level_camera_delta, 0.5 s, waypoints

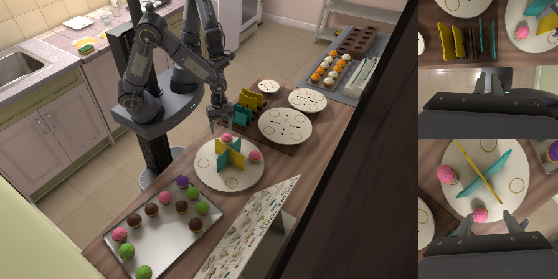R 17 849 850, 4 99 -16, -97 0 -25, 69. L 22 765 1082, 13 98 -13, -68 0 -73, 13. Base. Camera 988, -3 73 68, 100 4 0

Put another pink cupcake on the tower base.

R365489352500509500500 L500500499500500500500 B500500500
